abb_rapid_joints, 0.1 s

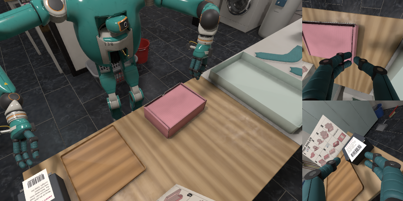R joints 55 86 -69 91 -35 -13 -94, 631 -459 912, 92 12 -38, -18 -72 -67, 59, tips 0 -38 146, 12 37 147, -12 38 147. L joints 67 63 -37 95 79 -91 -31, 546 262 963, 20 -16 -97, -28 94 -21, 3, tips 0 11 145, 12 -10 147, -12 -10 147. Torso joints 464. Base. Camera 1019 -164 1480, -61 25 -75, 40 92 -2
T_ROB_R: MoveAbsJ [54.6,85.8,-68.8,90.7,-34.8,-12.8,-94.2], vmax, fine, tool0;
T_ROB_R: g_MoveTo 58.6;
T_ROB_R: Set_thumb [0.0,-38.3,146.0];
T_ROB_R: Set_index [11.5,37.2,146.8];
T_ROB_R: Set_middle [-11.5,37.6,146.7];
T_ROB_L: MoveAbsJ [67.5,62.7,-36.6,95.2,79.3,-91.5,-30.9], vmax, fine, tool0;
T_ROB_L: g_MoveTo 3.1;
T_ROB_L: Set_thumb [0.0,10.6,145.4];
T_ROB_L: Set_index [11.5,-9.8,146.5];
T_ROB_L: Set_middle [-11.5,-9.5,146.6];
Set_torso [463.7];
Set_base [0.0,0.0,0.0];

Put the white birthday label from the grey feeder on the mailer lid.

T_ROB_R: MoveAbsJ [41.6,81.4,-49.7,84.6,-49.6,-1.9,-93.2], vmax, fine, tool0;
T_ROB_R: g_MoveTo 58.9;
T_ROB_R: Set_thumb [0.0,-38.6,146.0];
T_ROB_R: Set_index [11.5,37.4,146.8];
T_ROB_R: Set_middle [-11.5,37.4,146.7];
T_ROB_L: MoveAbsJ [67.4,62.5,-36.7,95.0,79.2,-91.4,-31.0], vmax, fine, tool0;
T_ROB_L: g_MoveTo 3.4;
T_ROB_L: Set_thumb [0.0,10.9,145.5];
T_ROB_L: Set_index [11.5,-10.1,146.7];
T_ROB_L: Set_middle [-11.5,-9.1,146.8];
Set_torso [464.6];
Set_base [0.1,-0.1,0.0];
